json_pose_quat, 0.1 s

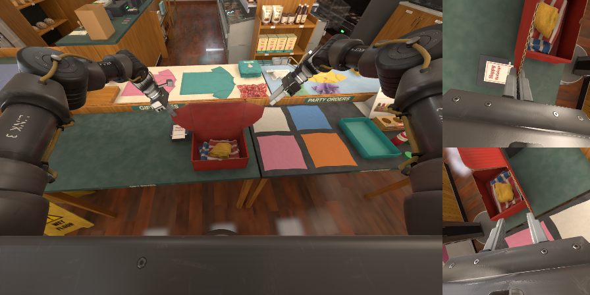R 701 -238 1134, -3 59 -81, 97 -18 -17, 40. L 699 238 1055, 3 -42 -91, -100 -7 0, 2. Base. Head 0 54. Camera 123 0 1563, 58 0 -81, 0 -100 0
{"right": {"position": [0.701, -0.238, 1.134], "rotation": [0.254, -0.747, -0.588, -0.178], "gripper": 0.040}, "left": {"position": [0.699, 0.238, 1.055], "rotation": [0.146, 0.714, -0.667, 0.156], "gripper": 0.002}, "base": [0.000, 0.000, 0.000], "head": [-0.001, 0.950]}

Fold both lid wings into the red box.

{"right": {"position": [0.712, -0.234, 1.126], "rotation": [0.205, -0.715, -0.647, -0.170]}, "left": {"position": [0.699, 0.238, 1.054], "rotation": [0.148, 0.713, -0.667, 0.157], "gripper": 0.000}, "head": [-0.002, 0.949]}
